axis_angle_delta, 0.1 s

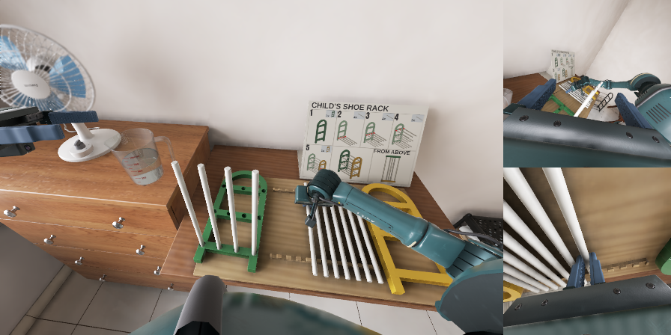R 494 -285 27, 40 -13 -91, 31 95 -1, 10. L 463 224 410, 6 -100 -7, -95 -8 29, 110. Base. Camera 111 -16 582, 73 -14 -67, -19 -98 0

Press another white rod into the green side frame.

right position: 0.0 0.0 0.9; gripper: 0.0
